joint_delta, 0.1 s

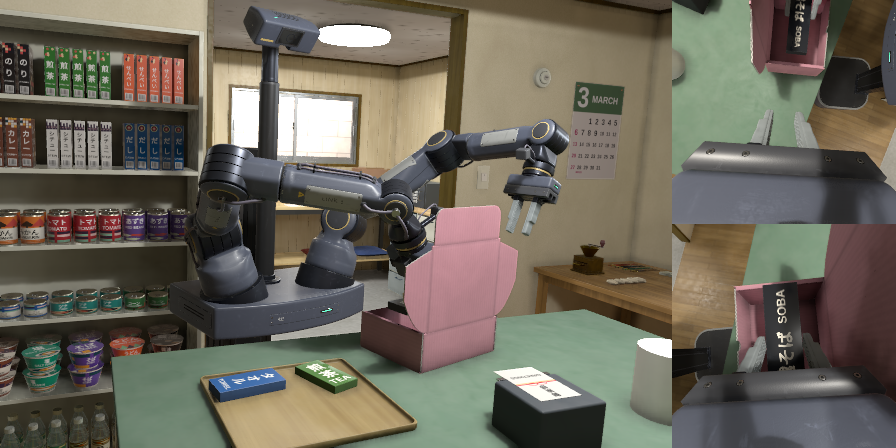R joints 11 57 54 79 -39 60 -45, 536 43 118, 1 51 -86, 100 -1 0, 53. L joints 30 39 44 51 -23 97 -86, 559 298 240, 0 -41 -91, -100 0 0, 30. Torso joints 514. Base. Camera 1290 -823 417, -77 62 -14, 63 78 4

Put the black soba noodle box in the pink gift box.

R493502498499499497503498 B500500500
